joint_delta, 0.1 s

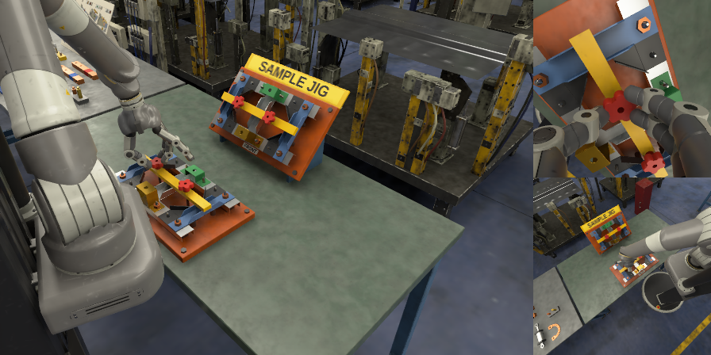R joints -102 32 -36 117 -1 44 61, 255 421 123, 18 -10 -98, 97 -17 19, 24, tips 0 -28 175, 30 11 177, 0 20 177, -30 94 177. Torso joints 837. Base. Camera 105 -615 812, 35 72 -60, 90 -43 1

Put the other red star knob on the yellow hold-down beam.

R480546451453551599675485t500522492i500483492m500483493r500500499 B500500500
